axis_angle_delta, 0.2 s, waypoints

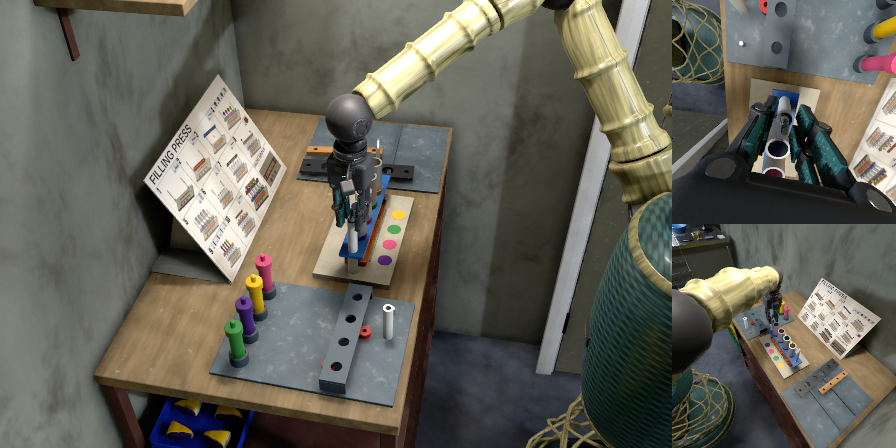R 682 -90 178, -1 1 -100, 99 -13 -1, 27. Camera 405 997 1140, 21 -72 -66, -97 -25 -3

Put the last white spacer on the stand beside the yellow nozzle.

position: -1.2 0.7 6.0; rotation: 0.01 0.99 -0.17 0.2
